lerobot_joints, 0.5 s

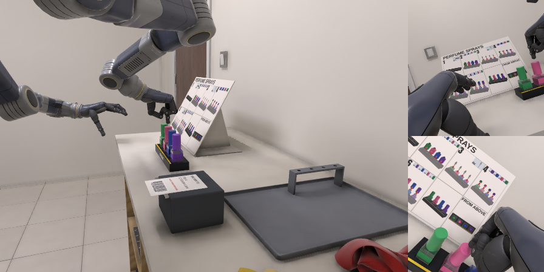R joints 8 85 -116 88 37 -96 133, 551 -88 971, 31 -14 -94, 71 -62 33, 0, tips 21 44 80, 17 47 124, 6 44 74, -10 40 66, -22 39 60. L joints 16 43 25 35 65 -91 -85, 604 199 929, 16 -73 -66, -57 48 -66, 96, tips 15 12 123, 21 -106 124, 4 -106 125, -13 -107 122, -28 -104 102. Torso joints 656. Base. Camera -263 -584 1149, 89 39 -24, 41 -91 1
{"right_j1.pos": 8.3, "right_j2.pos": 84.7, "right_j3.pos": -115.6, "right_j4.pos": 87.6, "right_j5.pos": 37.2, "right_j6.pos": -96.2, "right_j7.pos": 132.8, "right_grip.pos": 0, "right_thumb_x.pos": 21.1, "right_thumb_y.pos": 44.3, "right_thumb_z.pos": 80.4, "right_index_x.pos": 17.5, "right_index_y.pos": 47.1, "right_index_z.pos": 124.3, "right_middle_x.pos": 6.1, "right_middle_y.pos": 43.8, "right_middle_z.pos": 74.5, "right_ring_x.pos": -10.0, "right_ring_y.pos": 39.9, "right_ring_z.pos": 66.3, "right_little_x.pos": -22.3, "right_little_y.pos": 39.1, "right_little_z.pos": 60.0, "left_j1.pos": 16.3, "left_j2.pos": 42.8, "left_j3.pos": 25.1, "left_j4.pos": 34.8, "left_j5.pos": 64.9, "left_j6.pos": -90.6, "left_j7.pos": -84.5, "left_grip.pos": 100, "left_thumb_x.pos": 15.1, "left_thumb_y.pos": 12.0, "left_thumb_z.pos": 123.1, "left_index_x.pos": 21.1, "left_index_y.pos": -105.7, "left_index_z.pos": 124.2, "left_middle_x.pos": 4.0, "left_middle_y.pos": -106.2, "left_middle_z.pos": 125.3, "left_ring_x.pos": -12.5, "left_ring_y.pos": -106.9, "left_ring_z.pos": 121.6, "left_little_x.pos": -28.1, "left_little_y.pos": -104.4, "left_little_z.pos": 102.2, "t1.pos": 656.2, "forward.pos": 0.0, "left.pos": 0.0, "turn_left.pos": 0.0}

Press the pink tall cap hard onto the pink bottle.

{"right_j1.pos": 8.0, "right_j2.pos": 83.0, "right_j3.pos": -116.5, "right_j4.pos": 86.3, "right_j5.pos": 35.9, "right_j6.pos": -95.4, "right_j7.pos": 133.4, "right_grip.pos": 0, "right_thumb_x.pos": 21.4, "right_thumb_y.pos": 44.5, "right_thumb_z.pos": 81.0, "right_index_x.pos": 17.2, "right_index_y.pos": 47.9, "right_index_z.pos": 125.6, "right_middle_x.pos": 6.6, "right_middle_y.pos": 43.7, "right_middle_z.pos": 74.1, "right_ring_x.pos": -9.9, "right_ring_y.pos": 39.9, "right_ring_z.pos": 66.2, "right_little_x.pos": -22.2, "right_little_y.pos": 39.1, "right_little_z.pos": 60.0, "left_j1.pos": 16.3, "left_j2.pos": 42.8, "left_j3.pos": 25.1, "left_j4.pos": 34.8, "left_j5.pos": 64.9, "left_j6.pos": -90.5, "left_j7.pos": -84.6, "left_grip.pos": 100, "left_thumb_x.pos": 15.0, "left_thumb_y.pos": 12.0, "left_thumb_z.pos": 123.1, "left_index_x.pos": 21.1, "left_index_y.pos": -105.7, "left_index_z.pos": 124.2, "left_middle_x.pos": 4.0, "left_middle_y.pos": -106.2, "left_middle_z.pos": 125.3, "left_ring_x.pos": -12.6, "left_ring_y.pos": -106.9, "left_ring_z.pos": 121.5, "left_little_x.pos": -28.2, "left_little_y.pos": -104.4, "left_little_z.pos": 102.2, "t1.pos": 656.2, "forward.pos": 0.3, "left.pos": -0.1, "turn_left.pos": 0.0}
